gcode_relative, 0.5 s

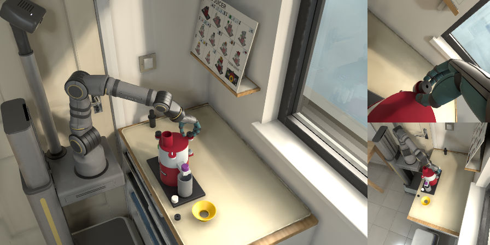R 444 -186 235, -1 0 -100, 98 -17 -1, 29, tips 13 19 104, 18 60 106, 3 60 105. Base. Camera -64 -1180 1177, 34 70 -62, 90 -44 0

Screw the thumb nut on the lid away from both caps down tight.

G91 G1 X-0.4 Y-0.7 Z-0.2 A0.1 B-0.1 C58.3 S28.6
